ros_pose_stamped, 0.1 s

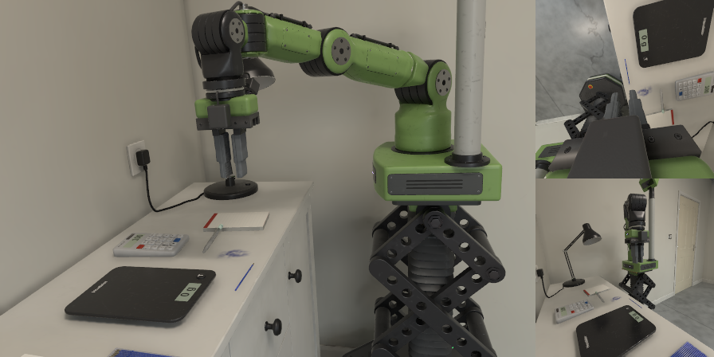R 356 455 215, 0 0 -100, 100 -2 0, 18. Camera 94 1162 394, 27 -93 -26, -96 -25 -8
pose: {position: {x: 0.3561, y: 0.4547, z: 0.2145}, orientation: {x: -0.715, y: -0.699, z: 0.001, w: 0.000}}
gripper: {position: 0.0177}

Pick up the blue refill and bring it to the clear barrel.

pose: {position: {x: 0.3561, y: 0.4552, z: 0.1974}, orientation: {x: -0.715, y: -0.699, z: 0.001, w: 0.000}}
